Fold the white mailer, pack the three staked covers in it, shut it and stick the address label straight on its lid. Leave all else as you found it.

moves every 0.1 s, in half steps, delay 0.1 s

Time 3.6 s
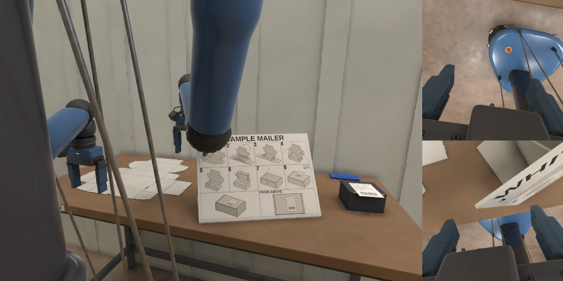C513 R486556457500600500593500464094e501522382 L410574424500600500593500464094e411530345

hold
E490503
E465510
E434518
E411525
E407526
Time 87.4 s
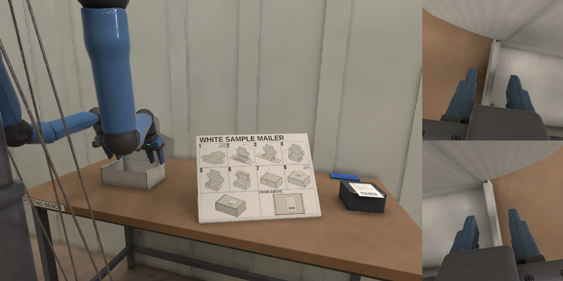C513 R444581520512593536596499470041e440534419 L385580539511593535596500471040e343534447

R591450466499498494540 L480430504492490502500
R595452467498496492540 L480434504492490502500
R596452469496496493500 L488460503
R596452473496498493500
R597452477496498493500
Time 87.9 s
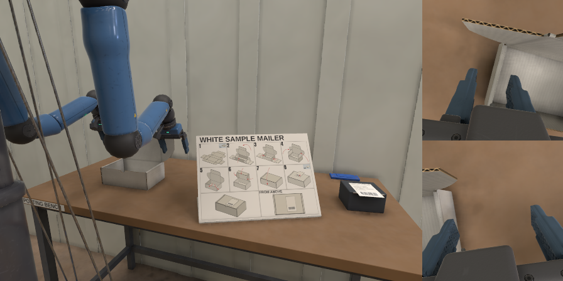C513 R467568512515592535596494473094e442535416 L382567539508595531597500476040e344533452

R598454478497498495500
R598454480497498495500
R600454480497496495500 L500500500
R600456480495496495500
R600456482495498495500
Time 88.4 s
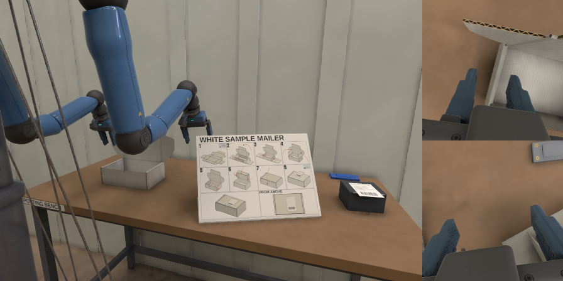C513 R496554505519593532597489477094e449533423 L382567540508595531597500476040e344533452

R599458484495498495500
R599458484495496495500
R600458482495496497500
R600460480495498497500
R602462480495498497500
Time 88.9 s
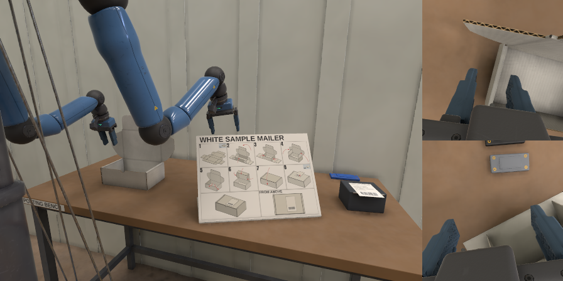C513 R521544501520593530597485481094e461530432 L382567540508595531597500476040e344533452

R600462482493496497500
R600464480494496499500
R602466478494496499500
R601468476493496497500
R600470472493498497500
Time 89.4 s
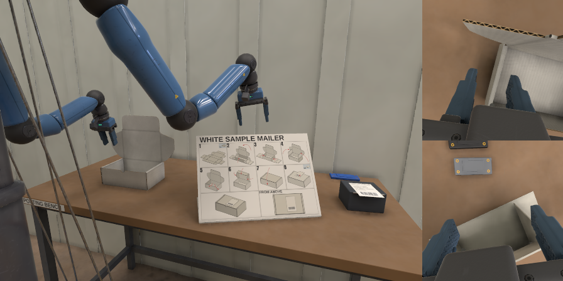C513 R552533495520595524598483486094e484517440 L382567540508595531597500476040e344533452

R599474468494498499500
R598478462492496502500
R596486454492496500500
R590494443492496500500
R577508430492496502500
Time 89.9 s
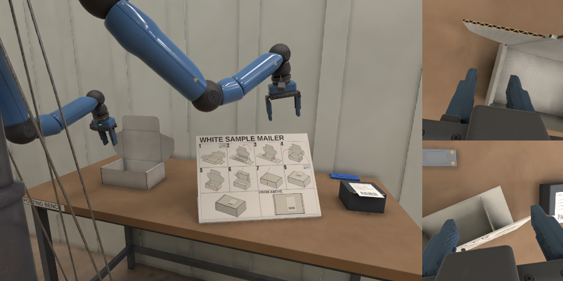C513 R576529485518597519598483490094e499505440 L382567540508595531597500476040e344533452

R560522417492496502500
R533538407492494502500
R508548404492494502500
R488554406490496502500
R474556409491496504500
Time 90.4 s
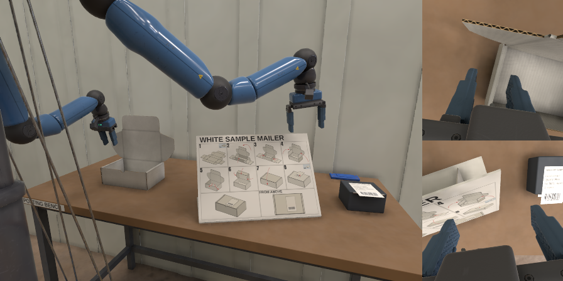C513 R586539458515598511599486497094e505505428 L382567540508595531597500476040e344533452

R463560414491494504500
R455560418491494504500
R449558419489494506500
R446558422489494506500
R444558424489494506500
